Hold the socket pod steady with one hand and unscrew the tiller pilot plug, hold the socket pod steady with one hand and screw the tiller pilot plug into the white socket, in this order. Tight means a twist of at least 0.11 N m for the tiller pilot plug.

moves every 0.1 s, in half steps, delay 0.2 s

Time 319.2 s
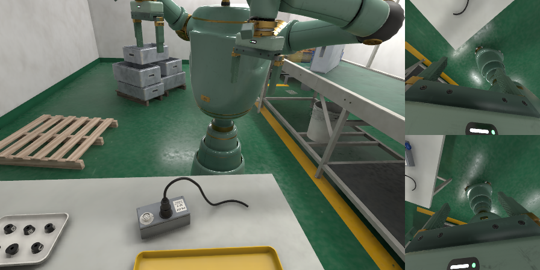C531 R453531429500600499432500573110e431478498 L531546387501600501431500573110e602504390

hold
R500502500 L500502502
R500510500e498512498 L500510500e497518497
R500522500e493524497 L500520500e496536493
R498530500e491532496 L498530500e496546491
R498538500e489538496 L498538498e494552491
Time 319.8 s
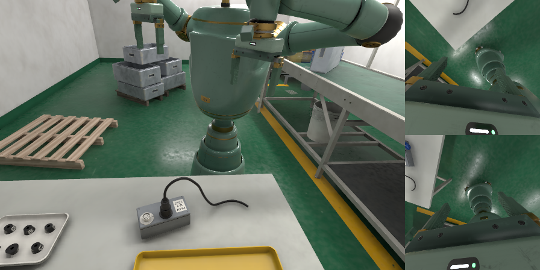C531 R453534429500600499432500573110e430480498 L531549387501600501431500573110e601508389

R500546500e486546493 L500546500e496560491
R500552500e484548493 L500554500e496562491
R500550500e484546493 L500552500502500500500e496560491
R500542500502500500500e486542493 L500542500e494554491
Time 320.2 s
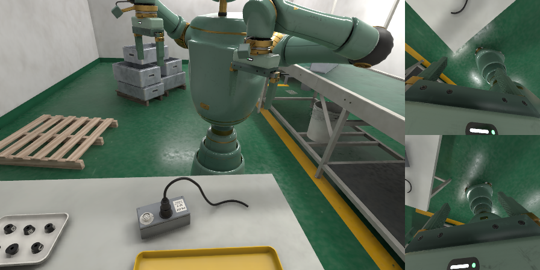C531 R453544428500600499432500573110e427490496 L531560386501600501431500573110e601521387

R500532502e489534494 L500532502e495544495
R500528502e491530498 L500528502e497536495
R500534502e489534496 L500532502e495542495
R500538500e487538495 L500536500e494546493
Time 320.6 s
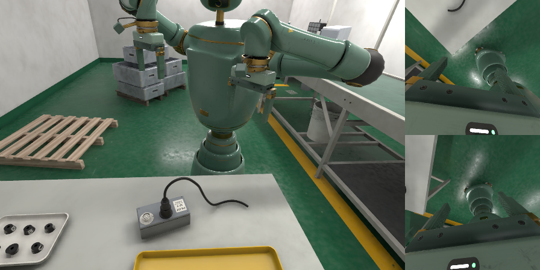C531 R453552428500600500432500573110e425498495 L531568386501600501431499573110e600531386

R500532500e489534496 L500534500e494542493
R500534502e487536497 L500536502e494544493
R500538502e487540495 L500538502e494546493
R500540500e484542493 L500540498500500498500e494546493
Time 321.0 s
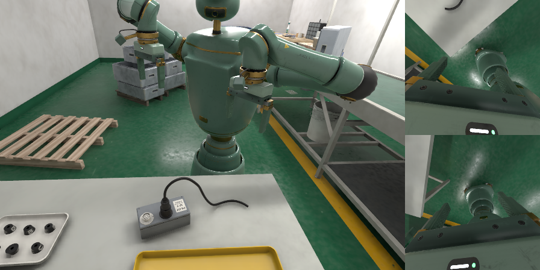C531 R453561428500600500432500573110e422507494 L530576386501600501431500572110e599541384

R500536500e486540493 L497540497502500498500e494542493
R500534502e487536495 L498542498e492540491
R500534502e487536495 L495542497502500498500e490540490
R500534500e486538493 L492546493503500495500e487538488
